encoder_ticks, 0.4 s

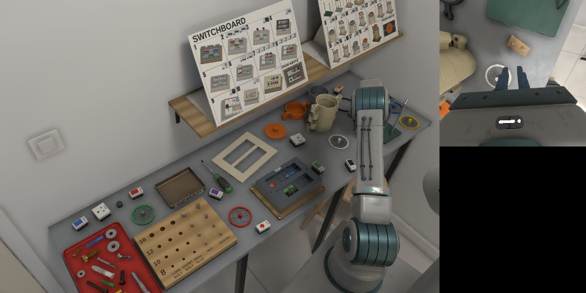R joints 51 60 -20 71 21 43 8, 367 -602 81, 4 -17 -98, -99 -14 -2, 18. Torso joints 552. Base. Camera 13 599 1182, 47 -48 -74, -72 -70 0
2629,2726,1819,2856,2289,2537,2135,18,552,0,0,2048

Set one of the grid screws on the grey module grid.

2683,2846,1824,2652,2281,2592,2123,19,552,0,0,2048
